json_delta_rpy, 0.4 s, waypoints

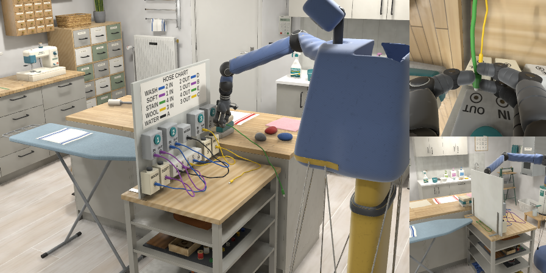R 878 -549 229, 18 -13 -97, 2 99 -13, 4, tips 0 -16 159, 15 7 162, -15 14 161. Base. Camera -516 1993 1134, 49 -81 -32, -86 -51 -2

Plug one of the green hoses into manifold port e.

{"arm": {"position": {"x": -38.7, "y": 5.9, "z": 48.4}, "rotation": {"roll": 0.9, "pitch": -0.7, "yaw": 2.5}, "grip": 0.00, "thumb": {"thumb_x": 0.0, "thumb_y": 8.0, "thumb_z": -4.0}, "index": {"index_x": 0.0, "index_y": -9.0, "index_z": -6.0}, "middle": {"middle_x": 0.0, "middle_y": -8.0, "middle_z": -4.0}}, "base": {"forward": 0.1, "left": 0.0, "turn_left": 0.0}}
